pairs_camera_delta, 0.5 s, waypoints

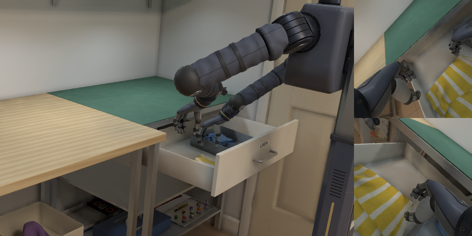R 135 115 1976, -11 99 11, -97 -13 23, 44, tips 15 14 125, 21 72 125, 4 73 125, -12 73 122, -27 75 109. L 46 52 1771, -8 97 25, 76 22 -61, 36, tips 15 -21 124, 21 -72 126, 4 -72 126, -12 -73 122, -28 -75 109. Base. Camera 1336, 9 -95 -28

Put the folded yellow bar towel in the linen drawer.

R: position x=-10 y=+12 z=+7 rotation rx=-4.3 ry=+1.6 rz=+0.4 grip=-21 thumb thumb_x=+1 thumb_y=+20 thumb_z=-2 index index_x=+0 index_y=-8 index_z=-1 middle middle_x=+0 middle_y=-6 middle_z=-1 ring ring_x=+0 ring_y=-1 ring_z=+0 little little_x=+0 little_y=-2 little_z=+0 | L: position x=+0 y=+76 z=+47 rotation rx=-3.1 ry=-3.1 rz=-3.7 grip=+1 thumb thumb_x=+0 thumb_y=+0 thumb_z=+0 index index_x=+0 index_y=+0 index_z=+0 middle middle_x=+0 middle_y=+0 middle_z=+0 ring ring_x=-1 ring_y=+1 ring_z=+0 little little_x=+0 little_y=+1 little_z=+0 | base forward=+0 left=+0 turn_left=+0.0
